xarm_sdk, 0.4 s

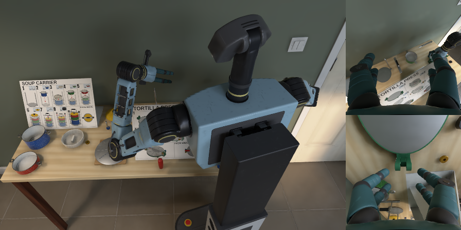R 390 -166 104, 8 20 -98, -93 36 0, 56, tips 19 -36 130, 19 36 131, -19 36 131, -19 -36 131. L 437 170 453, 58 -58 -57, -71 -70 0, 112, tips 19 66 131, 19 -66 131, -19 -66 131, -19 66 131. Base. Camera -436 334 1080, 68 -18 -71, -29 -96 -4
right.set_servo_cartesian([389.8, -165.8, 104.4, -179.8, 12.3, -110.9])
right.set_gripper_position(426)
right.move_thumb(18.7, -35.9, 130.5)
right.move_index(18.6, 36.3, 130.9)
right.move_middle(-18.6, 36.0, 131.0)
right.move_ring(-18.6, -36.0, 131.0)
left.set_servo_cartesian([437.4, 169.7, 453.3, -179.9, -55.2, -45.3])
left.set_gripper_position(850)
left.move_thumb(18.6, 66.0, 131.1)
left.move_index(18.6, -66.1, 131.0)
left.move_middle(-18.6, -66.1, 131.0)
left.move_ring(-18.6, 66.0, 131.1)
base.move(0.0, 0.0, 0.0)

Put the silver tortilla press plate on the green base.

right.set_servo_cartesian([388.8, -169.1, 121.1, -180.0, 12.2, -110.9])
right.set_gripper_position(423)
right.move_thumb(18.7, -35.7, 130.5)
right.move_index(18.6, 36.0, 130.9)
right.move_middle(-18.6, 36.1, 130.9)
right.move_ring(-18.6, -36.1, 130.9)
left.set_servo_cartesian([437.4, 169.7, 453.3, -179.8, -55.2, -45.4])
left.move_thumb(18.6, 66.1, 131.0)
left.move_index(18.6, -66.2, 131.0)
left.move_middle(-18.6, -66.2, 131.0)
left.move_ring(-18.6, 66.2, 131.0)
base.move(-0.1, 0.0, 0.0)
